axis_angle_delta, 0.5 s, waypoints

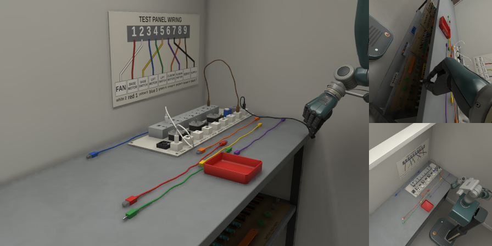R 260 -389 27, 30 -9 -95, 28 96 0, 2, tips 15 34 124, 17 56 126, 6 45 64, -10 42 57, -22 42 52. Base. Camera 13 854 399, 51 -81 -28, -85 -53 1

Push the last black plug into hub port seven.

position: 11.4 2.5 6.0; rotation: -0.28 -0.73 -0.62 14.3; gripper: 0.0; thumb: 0.3 1.8 -0.6; index: 0.2 -1.7 -0.7; middle: 0.0 0.0 0.0; ring: 0.0 0.1 -0.1; little: 0.0 0.0 0.0
base: 0.0 0.0 0.0
